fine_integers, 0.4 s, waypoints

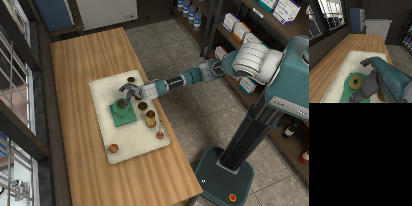R 192 -687 932, 42 -44 -80, -71 -70 1, 96, tips 15 -12 123, 24 106 124, 6 106 125, -10 41 66, -21 39 59. Base. Camera 713 -160 1861, -50 -31 -81, -52 85 -1
19189,-68727,93180,25461,-10622,8535,9600,1497,-1245,12270,2365,10553,12432,636,10614,12538,-1023,4065,6591,-2122,3869,5949,0,0,0

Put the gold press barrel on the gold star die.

19157,-68560,97411,25423,-10575,8490,7044,1502,663,12430,2357,8825,12519,633,9149,12537,-1031,4080,6536,-2105,3887,5861,44,-52,-3
